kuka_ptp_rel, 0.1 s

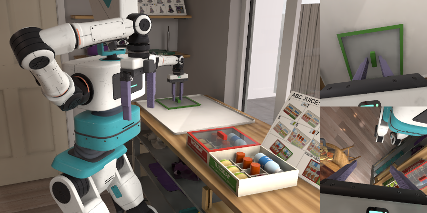R joints 146 48 -108 117 -47 97 -115, 316 -197 1098, 0 0 -100, 0 100 0, 128. L joints 90 115 -100 34 -81 84 -120, -32 830 836, 0 0 -100, -63 -78 0, 40. Torso joints 302. Base. Camera 812 -992 1394, -45 84 -29, 88 47 0

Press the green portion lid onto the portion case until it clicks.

L: PTP_REL {A1 0.35, A2 -0.02, A3 -0.51, A4 -0.03, A5 0.09, A6 -0.23, A7 -0.02}
